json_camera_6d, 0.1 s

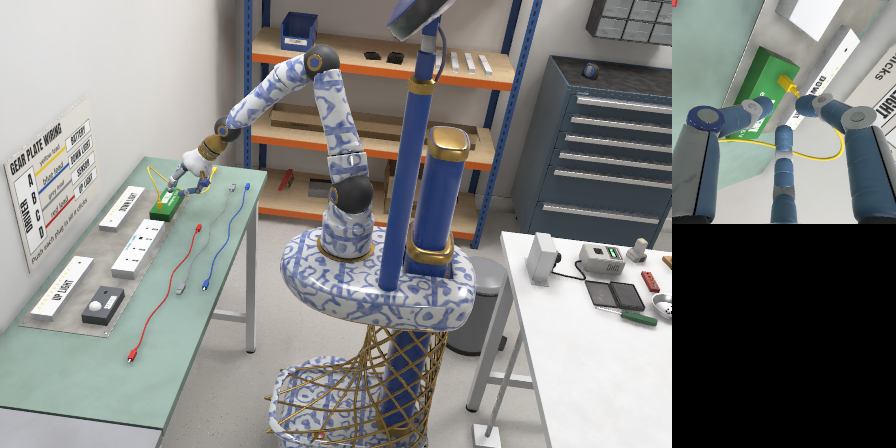R -468 -105 1801, -67 63 39, -74 -60 -30, 24, tips 0 -20 146, 18 10 146, -18 10 147. Base. Camera 1895, 9 -83 -55
{"arm": {"position": [-0.468, -0.105, 1.801], "rotation": [-0.048, 0.487, -0.872, -0.740, -0.604, -0.296], "gripper": 0.024, "thumb": [0.000, -0.020, 0.146], "index": [0.018, 0.010, 0.146], "middle": [-0.018, 0.010, 0.147]}, "base": [0.000, 0.000, 0.000]}

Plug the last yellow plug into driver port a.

{"arm": {"position": [-0.460, -0.119, 1.813], "rotation": [0.004, 0.601, -0.799, -0.744, -0.532, -0.404], "gripper": 0.024, "thumb": [0.000, -0.021, 0.146], "index": [0.018, 0.010, 0.146], "middle": [-0.017, 0.010, 0.147]}, "base": [0.000, 0.000, 0.000]}
